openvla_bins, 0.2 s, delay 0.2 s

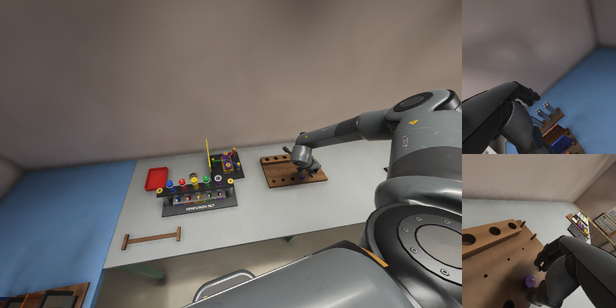R 376 95 804, 5 67 74, 91 -33 24, 40, tips 17 18 124, 26 75 125, 6 75 125, -13 40 67. L -663 226 287, -1 67 74, 100 -5 5, 96, tips 17 13 122, 29 -106 123, 6 -107 125, -18 -107 121. Base. Head -17 48. Camera 721, 0 -67 -74

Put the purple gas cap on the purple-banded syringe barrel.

128 135 136 128 128 128 107 128 128 128 128 128 128 128 128 128 128 128 128 128 128 128 128 128 128 255 128 128 128 128 128 128 128 128 128 128 128 128 128 128 128 128 128
